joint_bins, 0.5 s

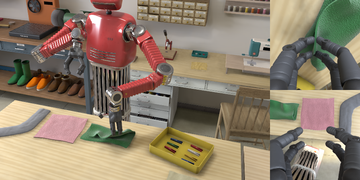R joints 62 21 -63 141 44 -115 163, 380 -20 281, 54 19 -82, 34 -94 0, 49, tips 18 -33 146, 18 32 147, -18 33 147, -18 -33 147. L joints 56 53 -65 88 68 -87 76, 518 375 71, 0 4 -100, -71 -70 -3, 0, tips 19 9 147, 18 -7 148, -18 -9 147, -18 7 147. Torso joints 557. Camera 1613 1100 1074, -76 -43 -49, -50 87 2

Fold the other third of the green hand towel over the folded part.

128 128 128 128 128 128 128 100 128 128 128 128 128 128 128 128 128 128 128 128 144 105 122 74 148 101 40 0 128 128 128 128 128 128 128 128 128 128 128 128 128
